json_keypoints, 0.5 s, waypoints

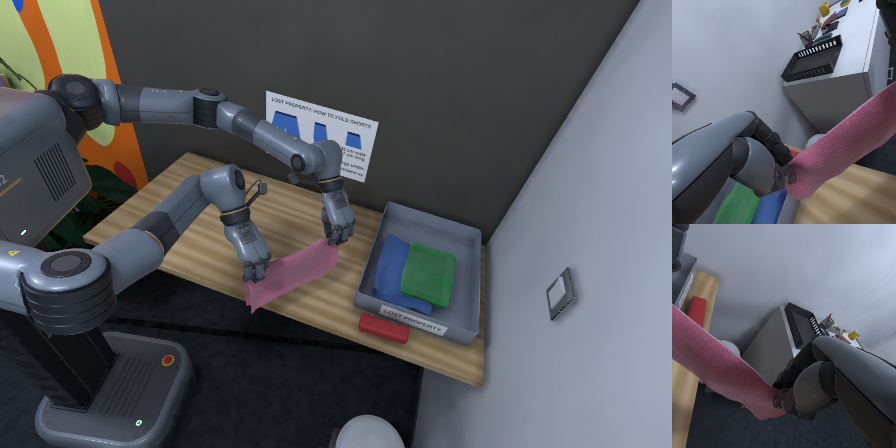R 551 23 267, -1 0 -100, 68 -73 0, 2, tips 15 35 124, 24 51 125, 6 56 125, -13 48 121. L 715 168 268, 1 1 -100, -63 78 0, 0, tips 17 -35 124, 24 -52 124, 6 -52 125, -13 -47 121. Base. Camera 704 -499 954, 2 73 -69, 98 11 14
{"right": {"points": [552.0, 23.7, 386.5, 544.0, 31.3, 266.6, 558.7, 15.5, 266.5], "thumb": [14.6, 35.2, 123.9], "index": [23.8, 50.7, 124.9], "middle": [5.6, 55.7, 125.3], "ring": [-12.6, 47.6, 121.3]}, "left": {"points": [714.1, 166.6, 388.0, 708.5, 175.9, 268.1, 721.4, 160.1, 268.0], "thumb": [16.7, -34.9, 123.7], "index": [23.9, -51.7, 124.2], "middle": [5.6, -52.0, 125.1], "ring": [-12.6, -47.5, 121.4]}, "base": [0.0, 0.0, 0.000]}

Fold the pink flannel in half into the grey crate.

{"right": {"points": [550.6, 24.8, 386.4, 543.5, 31.4, 266.4, 557.3, 17.0, 266.4], "thumb": [23.0, 76.7, 101.6], "index": [21.9, 26.9, 112.4], "middle": [5.6, 42.2, 117.9], "ring": [-12.2, 48.0, 121.2]}, "left": {"points": [712.6, 169.0, 389.0, 707.9, 177.5, 269.0, 720.3, 161.9, 269.1], "thumb": [22.5, -74.9, 102.5], "index": [22.0, -31.3, 113.8], "middle": [5.6, -37.8, 117.7], "ring": [-12.7, -48.0, 121.2]}, "base": [8.1, -0.7, -0.196]}
